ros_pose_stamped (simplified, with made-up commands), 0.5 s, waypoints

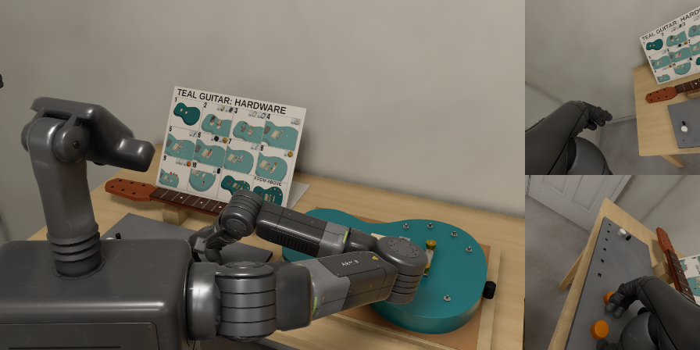R 371 -118 37, 0 0 -100, 63 78 0, 36, tips 14 22 124, 24 72 125, 6 72 125, -10 40 66, -21 39 59. L 389 269 460, 1 -1 -100, -100 0 -1, 96, tips 15 12 123, 21 -106 124, 4 -106 125, -13 -107 122, -28 -104 102. Base. Camera -529 -264 817, 86 2 -51, 1 -100 -2
right_pose: {position: {x: 0.3709, y: -0.1176, z: 0.0374}, orientation: {x: 0.334, y: 0.943, z: -0.001, w: 0.001}}
right_gripper: {position: 0.0356}
right_thumb: {thumb_x: 0.0144, thumb_y: 0.0217, thumb_z: 0.1240}
right_index: {index_x: 0.0237, index_y: 0.0723, index_z: 0.1251}
right_middle: {middle_x: 0.0064, middle_y: 0.0723, middle_z: 0.1254}
right_ring: {ring_x: -0.0098, ring_y: 0.0405, ring_z: 0.0658}
right_little: {little_x: -0.0214, little_y: 0.0385, little_z: 0.0590}
left_pose: {position: {x: 0.3890, y: 0.2691, z: 0.4602}, orientation: {x: 0.707, y: -0.707, z: 0.005, w: 0.001}}
left_gripper: {position: 0.0960}
left_thumb: {thumb_x: 0.0150, thumb_y: 0.0120, thumb_z: 0.1231}
left_index: {index_x: 0.0211, index_y: -0.1057, index_z: 0.1242}
left_middle: {middle_x: 0.0040, middle_y: -0.1062, middle_z: 0.1253}
left_ring: {ring_x: -0.0126, ring_y: -0.1069, ring_z: 0.1215}
left_little: {little_x: -0.0282, little_y: -0.1044, little_z: 0.1022}
base: {forward: 0.0000, left: 0.0000, turn_left: 0.000}

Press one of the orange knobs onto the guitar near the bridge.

right_pose: {position: {x: 0.3701, y: -0.1179, z: 0.0300}, orientation: {x: 0.334, y: 0.942, z: 0.000, w: 0.002}}
right_gripper: {position: 0.0354}
right_thumb: {thumb_x: 0.0145, thumb_y: 0.0215, thumb_z: 0.1240}
right_index: {index_x: 0.0237, index_y: 0.0718, index_z: 0.1250}
right_middle: {middle_x: 0.0064, middle_y: 0.0724, middle_z: 0.1253}
right_ring: {ring_x: -0.0099, ring_y: 0.0404, ring_z: 0.0654}
right_little: {little_x: -0.0211, little_y: 0.0385, little_z: 0.0591}
left_pose: {position: {x: 0.3891, y: 0.2694, z: 0.4600}, orientation: {x: 0.707, y: -0.707, z: 0.005, w: 0.001}}
base: {forward: -0.0001, left: 0.0000, turn_left: 0.000}
